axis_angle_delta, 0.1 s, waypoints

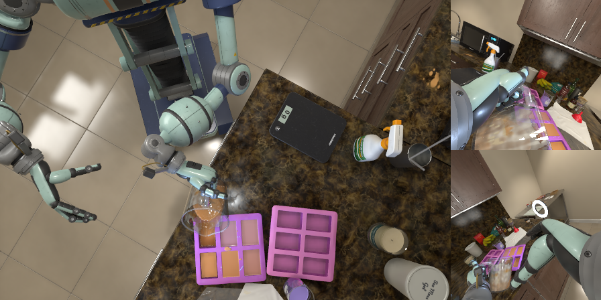R 548 -198 1198, 29 82 -49, 95 -31 4, 96, tips 15 -12 123, 21 106 124, 4 106 125, -13 107 122. L 659 56 1088, 89 2 -46, -8 -98 -20, 0, tips 54 -100 78, 22 -41 59, 6 -44 52, -12 -43 51. Camera 608 105 1921, -10 3 -99, 27 96 1

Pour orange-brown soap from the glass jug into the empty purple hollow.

right position: -0.1 0.1 0.1; rotation: 0.29 -0.91 -0.29 0.1
left position: -0.7 0.5 0.9; rotation: -0.30 -0.95 -0.08 2.7; thumb: 0.0 0.0 0.0; index: 0.0 -0.1 -0.2; middle: 0.0 -0.1 0.0; ring: 0.0 -0.1 -0.1
